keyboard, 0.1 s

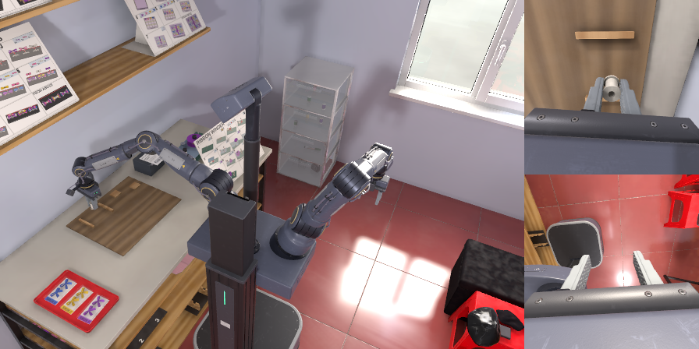R 473 1134 1232, 0 100 0, 89 0 -46, 62. L -718 1369 1384, -1 100 0, -83 0 56, 23. Base. Camera 1441, 3 64 77, 100 -4 0

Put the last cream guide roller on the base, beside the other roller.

L> d13 r5 w19 e1 x10
